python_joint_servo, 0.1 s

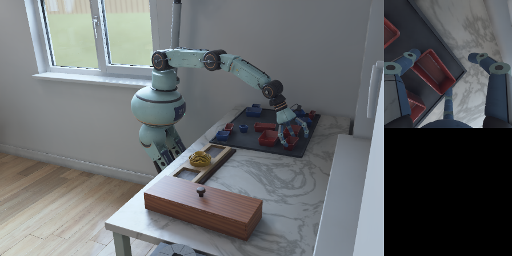R joints 17 72 34 10 38 47, 774 -220 58, 48 -7 -87, 30 -92 24, 102, tips 0 -65 147, 44 26 147, -52 32 147. Torso joints 282. Base. Camera 994 -1750 700, -41 84 -36, 90 43 -4
arm.servo_j([0.289, 1.255, 0.602, 0.166, 0.660, 0.816])
arm.gripper.move(0.102)
arm.move_thumb(0.000, -0.065, 0.147)
arm.move_index(0.044, 0.026, 0.147)
arm.move_middle(-0.052, 0.032, 0.147)
torso.move(0.282)
base.move(0.000, 0.000, 0.000)

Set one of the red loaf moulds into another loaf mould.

arm.servo_j([0.289, 1.232, 0.618, 0.165, 0.667, 0.818])
arm.gripper.move(0.073)
arm.move_thumb(0.000, -0.051, 0.147)
arm.move_index(0.033, 0.019, 0.146)
arm.move_middle(-0.037, 0.021, 0.147)
